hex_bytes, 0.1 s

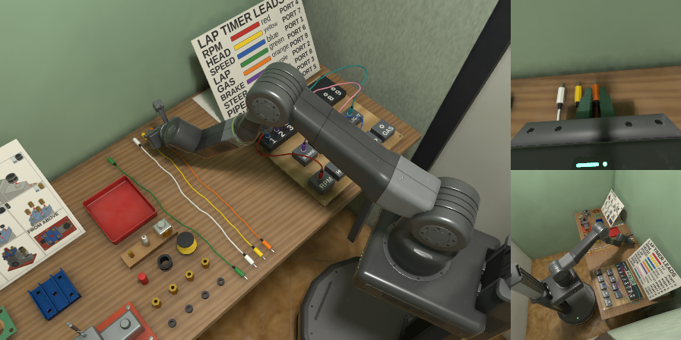R -301 1027 830, -52 64 57, 74 0 68, 11. Base. Camera 1042, 1 83 56, 100 -1 0

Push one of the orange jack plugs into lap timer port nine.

8677F978680C7EB80FFF9800800800
